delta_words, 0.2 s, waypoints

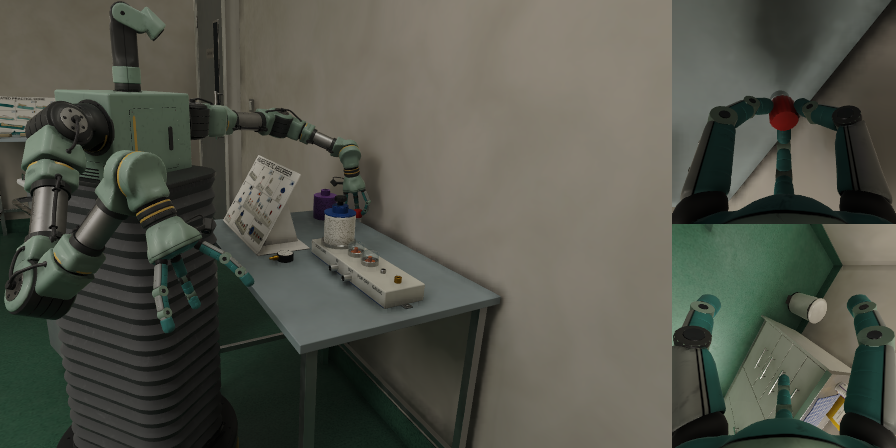R -207 357 695, 49 85 -19, 44 -44 -78, 142, tips 0 -82 147, 71 41 147, -71 41 147. L 105 466 1710, 20 98 10, 2 -11 99, 29, tips 0 21 146, 19 -11 146, -20 -12 145. Base. Camera 547, 1 29 96, 100 -5 0

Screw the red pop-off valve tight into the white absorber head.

R right 0 tipaway 0t500500500i500500500m500500500 L right 18 up 10 near 71 close 15t500482492i478513487m520513489 B500500500
